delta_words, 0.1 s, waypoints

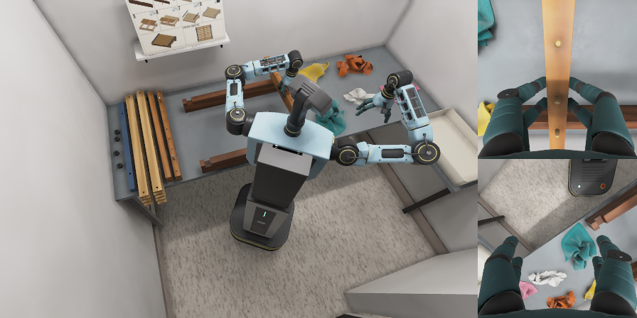R 654 930 746, 0 100 0, -95 0 31, 112, tips 19 -66 131, 19 66 131, -19 66 131, -19 -66 131. L 289 1055 997, -1 100 -2, -95 -1 -31, 23, tips 19 20 130, 19 -19 130, -19 -19 131, -19 20 130. Base. Camera 1245, 2 88 47, 100 -2 0

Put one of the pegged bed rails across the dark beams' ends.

R right 0 tipaway 0i500500500 L right 50 down 4 away 7 tipaway 1 ccw 1 close 15t500474488i500538477m500538476r500463478 B500500500
